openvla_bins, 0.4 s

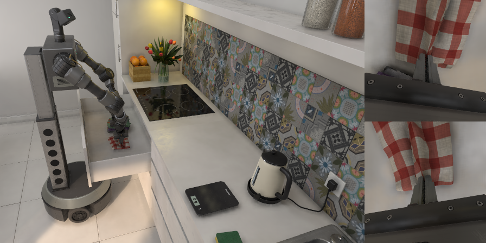R -497 168 2199, -12 69 71, 93 -17 33, 3. L -553 95 2319, 2 90 44, -93 18 -33, 3. Base. Camera 1323, 6 -87 -50

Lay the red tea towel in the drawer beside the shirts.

114 144 132 126 126 132 0 114 144 131 126 125 131 0 128 128 128
